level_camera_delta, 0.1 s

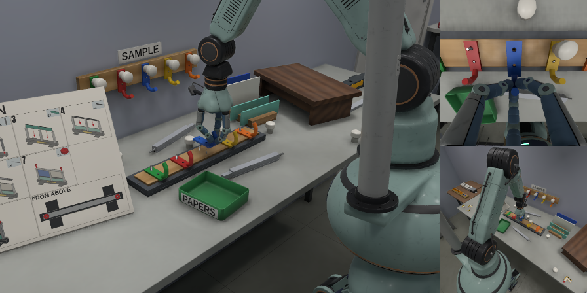R 5 573 1133, 1 100 -1, 96 0 28, 6, tips 0 -9 146, 11 6 146, -10 6 146. Base. Camera 662, 2 47 88, 100 -4 0

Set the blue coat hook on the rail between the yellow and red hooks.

R500501500500500500494t500514492i481490488m520490487
